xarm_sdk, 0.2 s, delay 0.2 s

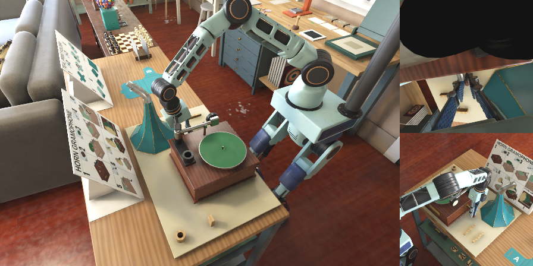R 494 -146 46, -29 -1 -96, 96 -1 -29, 15. Base. Camera 767 506 794, -32 -62 -72, -90 44 1
arm.set_servo_cartesian([494.4, -145.8, 46.4, -163.0, 0.6, 89.8])
arm.set_gripper_position(93)
base.move(0.0, 0.0, 0.0)

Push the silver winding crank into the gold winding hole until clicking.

arm.set_servo_cartesian([496.9, -145.7, 45.9, -162.9, 0.6, 89.8])
arm.set_gripper_position(0)
base.move(0.1, -0.1, 0.0)
